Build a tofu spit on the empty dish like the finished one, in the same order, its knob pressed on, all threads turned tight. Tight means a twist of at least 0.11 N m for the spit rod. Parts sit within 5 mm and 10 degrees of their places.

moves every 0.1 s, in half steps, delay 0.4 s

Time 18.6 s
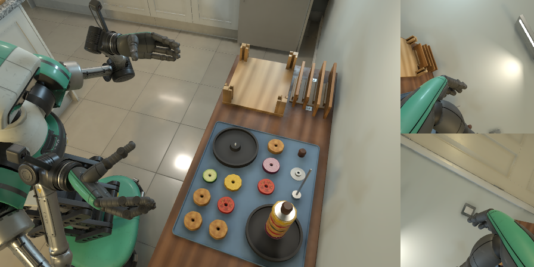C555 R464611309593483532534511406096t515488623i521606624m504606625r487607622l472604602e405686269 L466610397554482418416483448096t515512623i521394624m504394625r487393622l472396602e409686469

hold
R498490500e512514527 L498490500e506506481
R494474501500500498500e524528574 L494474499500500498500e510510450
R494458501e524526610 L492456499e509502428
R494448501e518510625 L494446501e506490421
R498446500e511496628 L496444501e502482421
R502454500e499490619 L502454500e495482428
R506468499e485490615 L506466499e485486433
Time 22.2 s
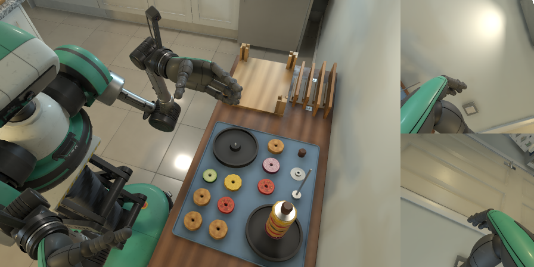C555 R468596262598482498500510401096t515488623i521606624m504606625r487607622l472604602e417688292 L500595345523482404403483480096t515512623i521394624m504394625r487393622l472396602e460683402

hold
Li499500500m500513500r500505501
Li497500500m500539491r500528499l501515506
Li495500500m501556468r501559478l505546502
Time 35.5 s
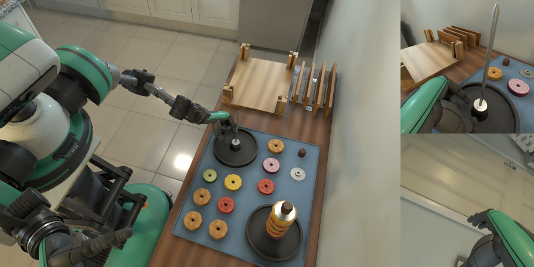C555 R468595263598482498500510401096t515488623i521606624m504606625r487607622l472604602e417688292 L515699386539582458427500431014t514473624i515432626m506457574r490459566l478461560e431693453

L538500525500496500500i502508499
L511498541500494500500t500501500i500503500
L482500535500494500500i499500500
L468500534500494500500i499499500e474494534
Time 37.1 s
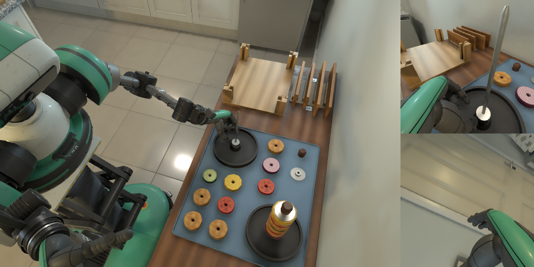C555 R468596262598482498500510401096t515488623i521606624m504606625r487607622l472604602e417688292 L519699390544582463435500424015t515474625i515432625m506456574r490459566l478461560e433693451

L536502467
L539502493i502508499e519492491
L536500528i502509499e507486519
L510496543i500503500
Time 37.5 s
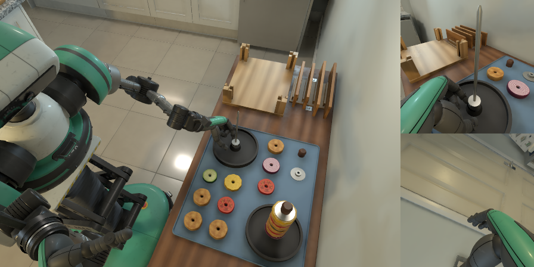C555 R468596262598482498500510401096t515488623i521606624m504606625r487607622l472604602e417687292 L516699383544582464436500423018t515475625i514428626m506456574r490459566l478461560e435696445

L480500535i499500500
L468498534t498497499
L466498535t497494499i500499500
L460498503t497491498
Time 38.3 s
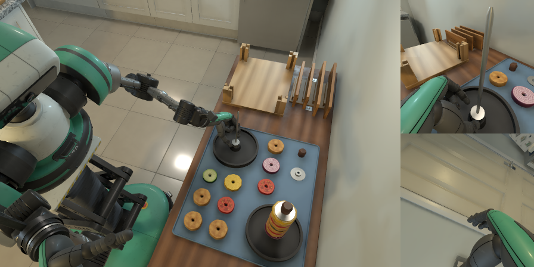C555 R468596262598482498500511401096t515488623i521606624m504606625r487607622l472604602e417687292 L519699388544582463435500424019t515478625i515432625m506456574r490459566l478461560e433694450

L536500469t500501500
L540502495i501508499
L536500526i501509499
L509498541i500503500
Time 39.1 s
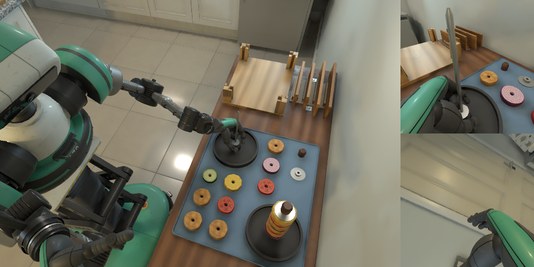C555 R469596262598482498500511401096t515488623i521606624m504606625r487607622l472604602e417688292 L524699382544582463436500424015t515475624i515432625m506457574r490459566l478461560e439695443

L459500467e500506488
L488500457t500499500e516510470
L522498465e526506466
L534500469t501501500
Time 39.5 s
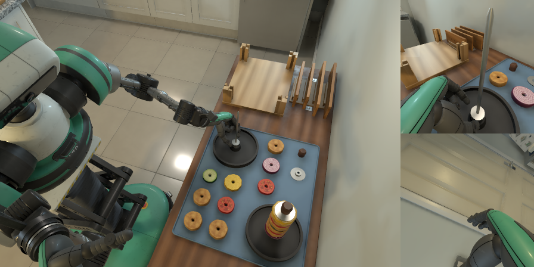C555 R468596262598482498500511401096t515488623i521606624m504606625r487607622l472604602e417688292 L519699389544582463435500424019t515478625i515432626m506456574r490459566l478461560e433694450

L536500469
L540502495t500501500i501509499
L538500527i501509499
L509498541i500503499
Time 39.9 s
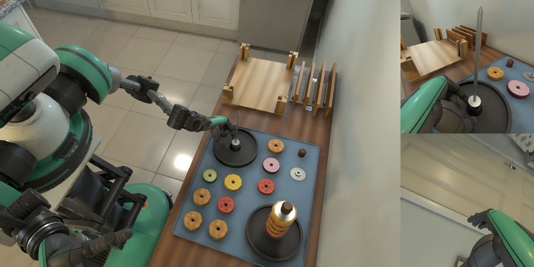C555 R468596262598482498500511401096t515488623i521606624m504606625r487607622l472604602e417688292 L516699383544582464436500423016t515474624i514428626m506456574r490459566l478461560e435695446

L478498535i500499500
L466498535e473492540
L466498535t496493499e473490540
L460498503t497491499e482500514
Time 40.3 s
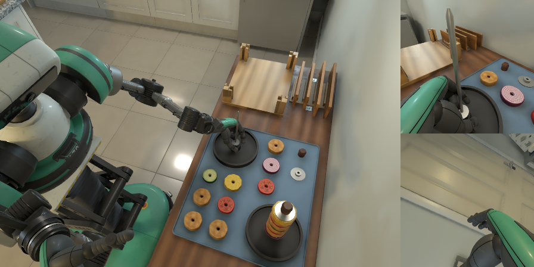C555 R469596262598482498500511401096t515488623i521606624m504606625r487607622l472604602e417688292 L524699382544582463435500424015t515475624i515433625m506457574r490459566l478461560e439695443

L459500465t499494499e498510484
L488500455t501499500
L522498467t501501500
L535500471t501502500
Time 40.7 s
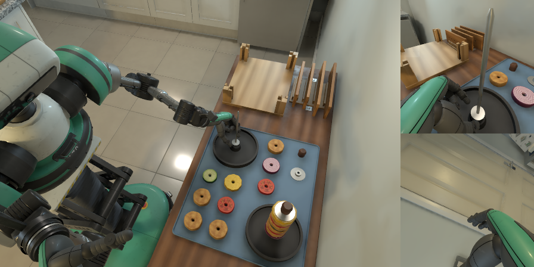C555 R468596262598482498500511401096t515488623i521606624m504606625r487607622l472604602e417688292 L519699389544582463436500424019t515478625i515432625m506456574r490459566l478461560e434693450

L536500469
L539500493i501508499
L536500526i501509499
L509498541i500503499
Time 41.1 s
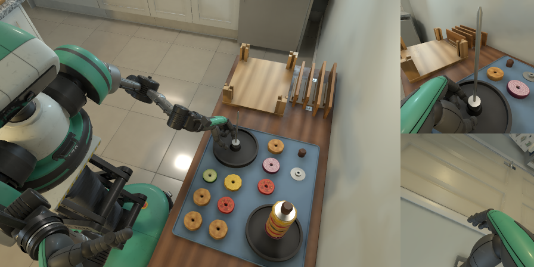C555 R468596262598482498500511401096t515488623i521606624m504606625r487607622l472604602e417688292 L516699383544582464436500423016t515473624i514428626m506456574r490459566l478461560e435695446

L480500535i499500500e481492537
L468498536i500499500e473490542
L469498538t496494499e471490542
L482496529t497491499i500499500
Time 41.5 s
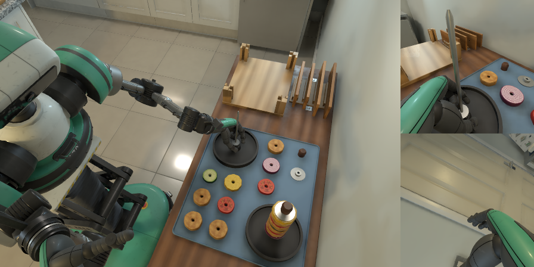C555 R468596262598482498500511401096t515488623i521606624m504606625r487607622l472604602e417687292 L524699382544582463435500424015t515475624i515432625m506457574r490459566l478461560e439695443

Lt499493499
L500500500t500499500
Lt501501500
hold
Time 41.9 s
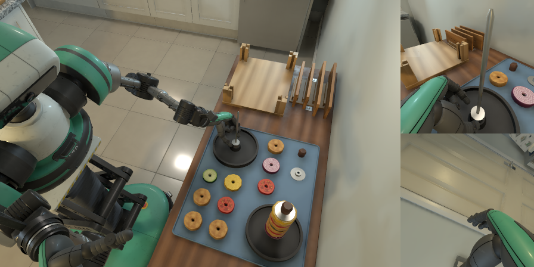C555 R468596262598482498500511401096t515488623i521606624m504606625r487607622l472604602e417687292 L519699389544582463435500424019t515479625i515432625m506456574r490459566l478461560e434693450

hold
L479500477
L464502454
L486500453
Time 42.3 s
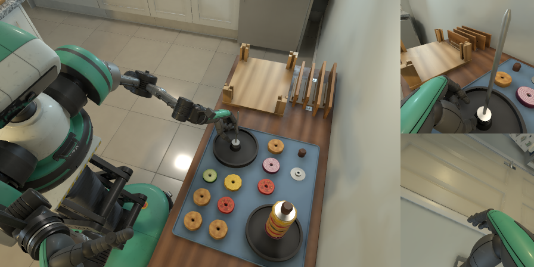C555 R469596262598482498500511401096t515488623i521606624m504606625r487607622l472604602e417688292 L519699390544582463435500424014t514474624i515432625m506456574r490459566l478461560e433693452

L522500467
L537500471
L538500469i501505500
L539500493i502509499e519492491
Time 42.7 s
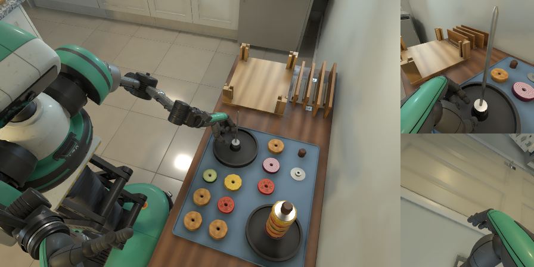C555 R468596262598482498500510401096t515488623i521606624m504606625r487607622l472604602e417688292 L515699386544582463435500424015t515474624i515432625m506456574r490459566l478461560e433695449

L536500528i501509499e506486517
L510498543i500502500e488488532
L480500535e476494533
L468498534i500499500e471494538
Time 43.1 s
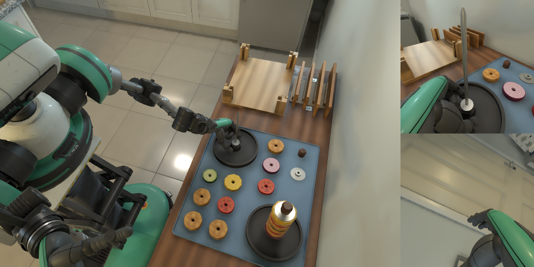C555 R468596263598482498500510401096t515488623i521606624m504606625r487607622l472604602e417687292 L520699380544582463436500423018t515474624i514426626m506456574r490459566l478461560e438696442

L466498535t496494499e471494538
L460498505t497491499e482502514
L459500467e498510484
L488500457t500499500
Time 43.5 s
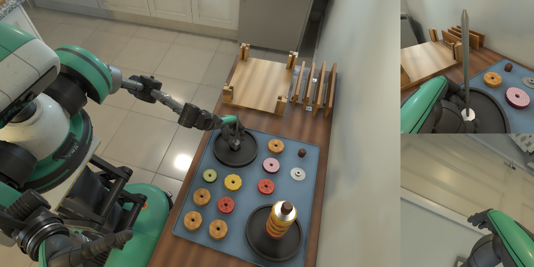C555 R468596262598482498500510401096t515488623i521606624m504606625r487607622l472604602e417687292 L523700385544582463435500424020t518480625i515433625m506457574r490459566l478461560e437694446

L522498465t500501500
L534500469t501502500
L536500469i501504500
L540500495i501508499
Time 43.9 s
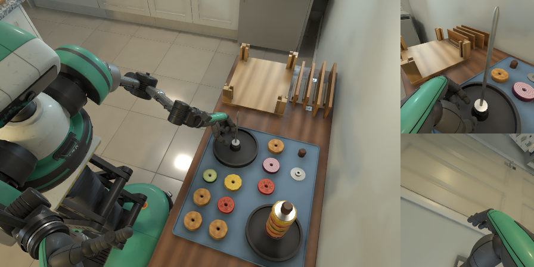C555 R468595263598482498500510401096t515488623i521606624m504606625r487607622l472604602e417687292 L515700386544582463435500424014t514473624i516432625m506456574r490459566l478461560e433694449

L538498527i501509499
L509498541i500503499e490488532
L478500535i499500500e479492537
L466500535e473492540
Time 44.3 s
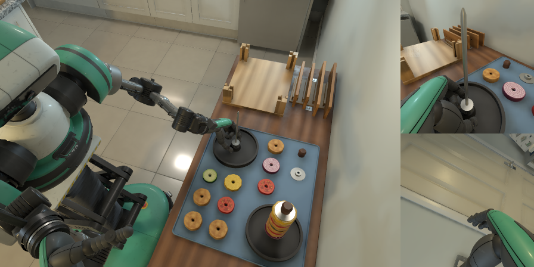C555 R469596263598482498500510401096t515488623i521606624m504606625r487607622l472604602e417688292 L520699380544582463436500423018t515475624i515426626m506456574r490459566l478461560e438695442

L466498535t495493499i500499500
L460498503t495491499
L459500467t498493499
L488500457t501499500
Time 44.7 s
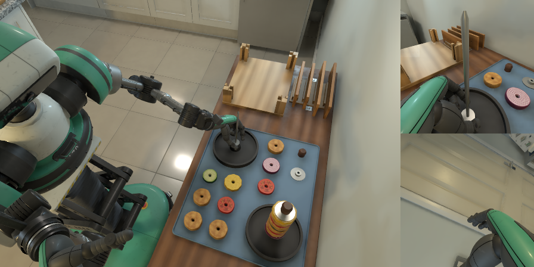C555 R468596262598482498500511401096t515488623i521606624m504606625r487607622l472604602e417688292 L523700385544582463435500424020t519480625i515433625m506457574r490459566l478461560e437694446

L522498465t501501500
L534500469
L536500469i501504500
L540500495i502508500e519492491
